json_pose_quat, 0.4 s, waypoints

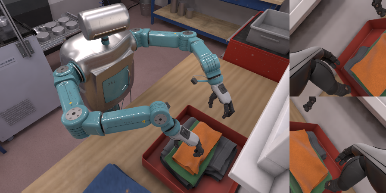R 692 -124 203, 8 3 -100, 95 31 9, 59, tips 15 10 125, 21 84 126, 4 84 125. L 703 127 213, 9 -1 -100, -97 23 -9, 62, tips 15 -8 125, 22 -86 126, 4 -86 126. Base. Camera 780 -483 867, -44 51 -74, 76 65 0
{"right": {"position": [0.692, -0.124, 0.203], "rotation": [0.027, 0.586, 0.809, 0.035], "gripper": 0.059, "thumb": [0.015, 0.010, 0.125], "index": [0.021, 0.084, 0.126], "middle": [0.004, 0.084, 0.125]}, "left": {"position": [0.703, 0.127, 0.213], "rotation": [0.033, -0.618, 0.785, -0.031], "gripper": 0.062, "thumb": [0.015, -0.008, 0.125], "index": [0.022, -0.086, 0.126], "middle": [0.004, -0.086, 0.126]}, "base": [0.000, 0.000, 0.000]}

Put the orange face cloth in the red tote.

{"right": {"position": [0.646, -0.146, 0.226], "rotation": [0.028, 0.630, 0.775, 0.032], "gripper": 0.075, "thumb": [0.015, 0.001, 0.125], "index": [0.021, 0.092, 0.126], "middle": [0.004, 0.092, 0.125]}, "left": {"position": [0.657, 0.148, 0.232], "rotation": [0.031, -0.644, 0.764, -0.030], "gripper": 0.079, "thumb": [0.015, 0.000, 0.125], "index": [0.021, -0.094, 0.126], "middle": [0.004, -0.093, 0.126]}}
